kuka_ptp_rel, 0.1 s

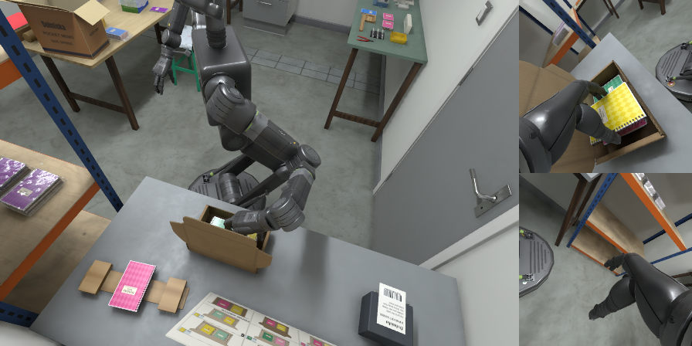R joints 10 121 -58 138 3 5 60, 227 -340 862, 5 -3 -100, 64 77 1, 95, tips 15 -8 124, 24 102 125, 7 102 125, -10 40 66, -21 39 60. L joints -54 25 91 108 103 -102 -74, 27 554 908, 4 4 -100, -84 54 -1, 83, tips 14 4 125, 24 -94 126, 6 -94 125, -11 -43 56, -22 -42 51. Torso joints 274. Base. Camera 139 907 1689, -22 -58 -79, -96 26 8

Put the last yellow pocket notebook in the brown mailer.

R: PTP_REL {A1 0.05, A2 0.00, A3 -0.05, A4 0.00, A5 -0.01, A6 0.02, A7 -0.02}
R: GRIP(94.9)
L: PTP_REL {A1 0.87, A2 -0.10, A3 -1.75, A4 -1.06, A5 -1.38, A6 0.89, A7 -1.33}
L: GRIP(68.8)
